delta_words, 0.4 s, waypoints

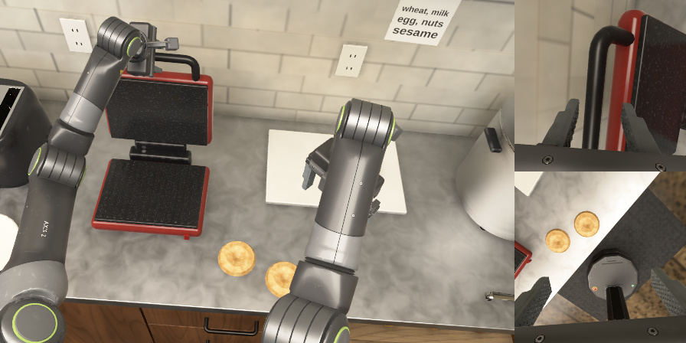R 184 671 412, 0 100 0, 67 0 -74, 110. L -186 753 858, 20 76 62, -3 64 -77, 46. Camera 1137, 6 81 58, 100 -8 0

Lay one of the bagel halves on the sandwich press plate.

R near 1 L right 40 down 6 near 77 tipnear 2 open 22
